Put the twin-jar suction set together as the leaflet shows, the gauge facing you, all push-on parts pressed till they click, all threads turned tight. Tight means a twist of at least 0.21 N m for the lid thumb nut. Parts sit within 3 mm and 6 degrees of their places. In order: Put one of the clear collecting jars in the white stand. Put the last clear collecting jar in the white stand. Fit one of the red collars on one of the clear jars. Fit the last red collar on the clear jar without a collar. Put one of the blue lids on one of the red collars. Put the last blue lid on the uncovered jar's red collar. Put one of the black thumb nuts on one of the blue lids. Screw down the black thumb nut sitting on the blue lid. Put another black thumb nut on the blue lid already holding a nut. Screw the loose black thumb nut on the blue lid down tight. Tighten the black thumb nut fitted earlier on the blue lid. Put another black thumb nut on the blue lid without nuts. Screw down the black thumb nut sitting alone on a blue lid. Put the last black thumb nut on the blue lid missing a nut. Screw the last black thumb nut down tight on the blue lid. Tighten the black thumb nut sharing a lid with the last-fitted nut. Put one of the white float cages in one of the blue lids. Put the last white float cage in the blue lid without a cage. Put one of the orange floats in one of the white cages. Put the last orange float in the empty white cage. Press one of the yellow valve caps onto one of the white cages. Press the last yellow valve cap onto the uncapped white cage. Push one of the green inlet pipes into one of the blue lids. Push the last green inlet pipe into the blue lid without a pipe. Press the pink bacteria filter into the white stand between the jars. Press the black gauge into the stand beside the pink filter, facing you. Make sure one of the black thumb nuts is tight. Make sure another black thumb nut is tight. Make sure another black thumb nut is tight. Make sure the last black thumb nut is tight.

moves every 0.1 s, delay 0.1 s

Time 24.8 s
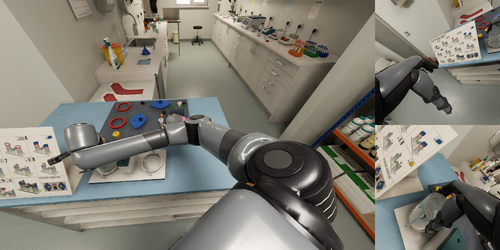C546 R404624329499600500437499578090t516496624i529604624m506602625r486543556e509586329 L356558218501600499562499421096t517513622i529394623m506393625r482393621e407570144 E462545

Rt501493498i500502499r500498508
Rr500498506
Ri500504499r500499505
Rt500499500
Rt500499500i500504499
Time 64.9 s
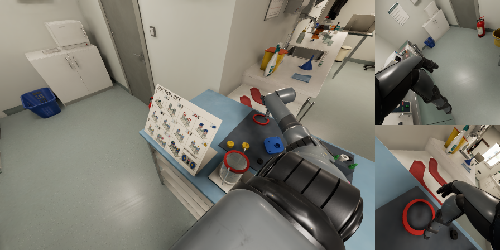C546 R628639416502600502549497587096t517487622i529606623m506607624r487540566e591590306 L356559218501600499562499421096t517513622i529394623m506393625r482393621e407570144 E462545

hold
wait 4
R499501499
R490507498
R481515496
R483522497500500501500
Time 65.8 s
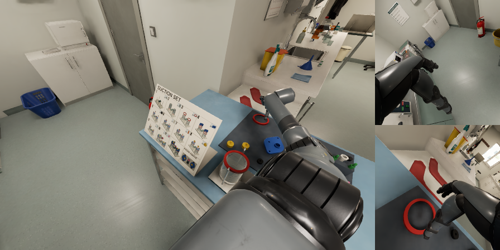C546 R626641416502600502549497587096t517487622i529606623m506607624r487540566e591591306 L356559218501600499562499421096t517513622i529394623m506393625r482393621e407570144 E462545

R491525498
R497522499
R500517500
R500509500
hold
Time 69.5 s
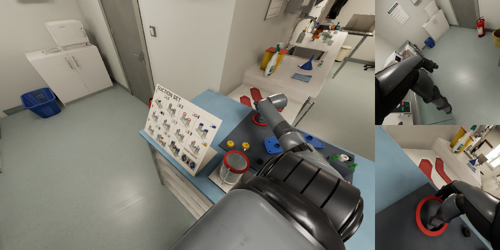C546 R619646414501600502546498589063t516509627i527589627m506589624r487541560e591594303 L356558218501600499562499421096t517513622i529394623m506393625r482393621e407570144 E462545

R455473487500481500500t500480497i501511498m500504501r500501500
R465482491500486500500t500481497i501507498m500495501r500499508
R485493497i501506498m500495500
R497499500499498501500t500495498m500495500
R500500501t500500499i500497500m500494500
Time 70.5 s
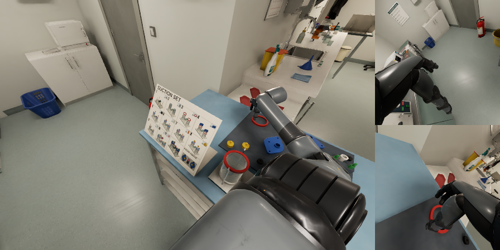C546 R602635409501600502522498598062t517502624i527588625m506575625r487540566e596594295 L356559218501600499562499421096t517513622i529394623m506393625r482393621e407570144 E462545

Rt499503500i500495500m500494500
Rt499504500i500495500m500494500
Ri500495500m500494500
Rt500504500i500495500m500494500
Rt500504500i500495500m500494500
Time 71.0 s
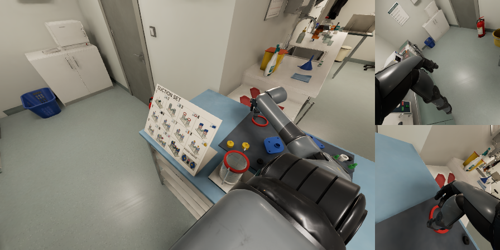C546 R602635409501600502522498598049t516507624i527580625m506566625r487540566e596594295 L356559218501600499562499421096t517513622i529394623m506393625r482393621e407570144 E462545

Rt500504500i500495500m500494500
Rt500505500i499495500m500494500
Rt500506500i499495500m500494500
Rt500506500i499495500m500494500
Rt500507500i499494500m500495500
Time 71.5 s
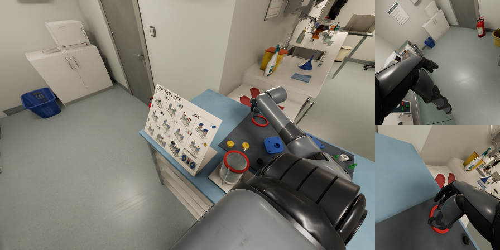C546 R602635409501600502522498598034t517514624i526573625m506557625r487540566e596594295 L356559218501600499562499421096t517513622i529394623m506393625r482393621e407570144 E462545

Rt500507500i499494500m500496499
Rt500507500i499494500
Rt500507500i499494500
Rt500507500i499494500
Rt500507500i499494500
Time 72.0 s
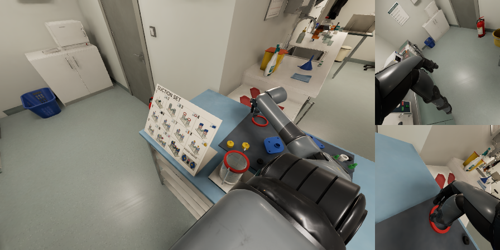C546 R602635409501600502522498598017t517524624i525564625m506551624r487540566e596594295 L356559218501600499562499421096t517513622i529394623m506393625r482393621e407570144 E462545

Rt500507499i499494499
Rt500507499i499494499
Rt500506500i499494500
Rt500505500
R502500500t500499500i500505500m500509500
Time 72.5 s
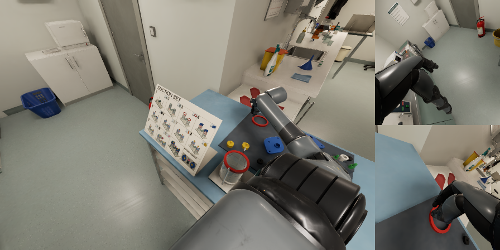C546 R602635409501600502522498598002t517534623i524555625m506551624r487540566e596594295 L356559218501600499562499421096t517513622i529394623m506393625r482393621e407570144 E462545

R513498501500499500500t500493500i501512500m500515500
R525497502500498500500t500486500i502518500m500518500
R534500503500497500500t500483500i502517500m500519500
R536504503500497500500t500482500i502519500m500518500
R526511502500498500500t500482500i502518500m500519500
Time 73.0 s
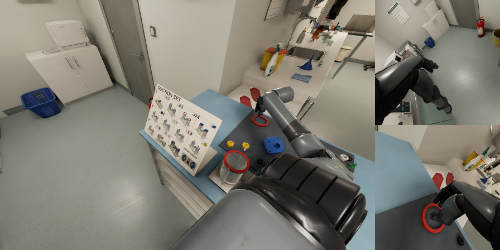C546 R612634410500600502519498598029t517524624i526570625m506570624r487540566e597591296 L356559218501600499562499421096t517513622i529394623m506393625r482393621e407570144 E462545

R513514501t500481500i502519500m500518500
R504510500t500481500i502516500m500518500
R500504500t500482499i502517499m500518500
Rt500486498i501513498m500514500
Ri501508498
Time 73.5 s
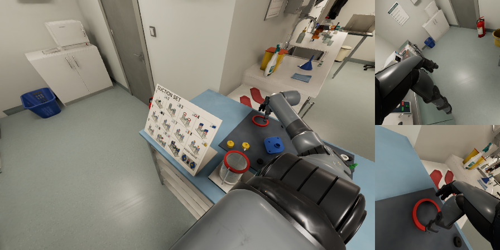C546 R619639411500600502517498599087t517495624i528598625m506599625r487540566e596590298 L356559218501600499562499421096t517513622i529394623m506393625r482393621e407570144 E462545

hold
R500502500
R500510500
R500519500501500500500
R500522500
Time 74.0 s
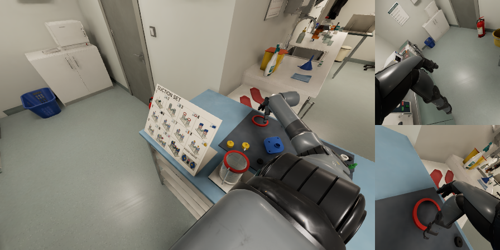C546 R619641411500600502517498598096t517487622i529606623m506607625r487540566e596591299 L356559218501600499562499421096t517513622i529394623m506393625r482393621e407570144 E462545

R500521501
R500518500
R500513500
R499506500
hold
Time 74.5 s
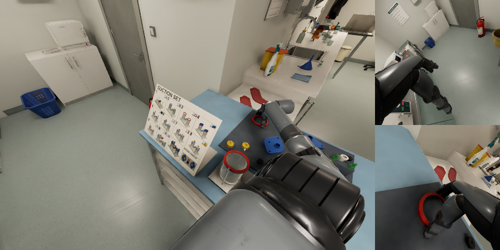C546 R619651411500600503517497598096t517487622i529606623m506607625r487540566e593594300 L356559218501600499562499421096t517513622i529394623m506393625r482393621e407570144 E462545

hold
Rt501500500
R500501500
R500502500
R501504500
hold
Rm500501500
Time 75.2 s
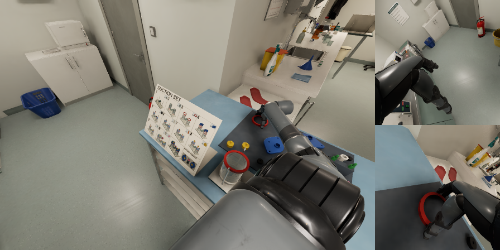C546 R619652411500600503517497598096t517486622i529606623m506606625r487540566e593595300 L356559218501600499562499421096t517513622i529394623m506393625r482393621e407570144 E462545

hold
Rm500501500
hold
Rt501501500
Rm500502500
hold
hold
Rt501502500
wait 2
Rt500507503i500497501m500501500
Rt500515503i499490502m500495500
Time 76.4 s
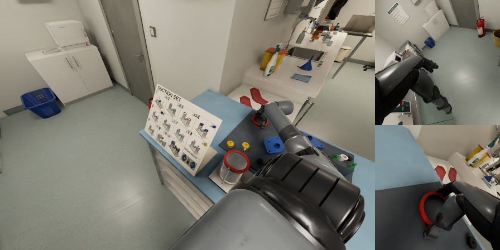C546 R619652411501600503517497599096t517487621i529606623m506607625r487540566e593595300 L356559218501600499562499421096t517513622i529394623m506393625r482393621e407570145 E462545

Rt500513503
Rt500510502i499493501
Rt500505501i500500501m500494500
hold
Ri500499500m500494500
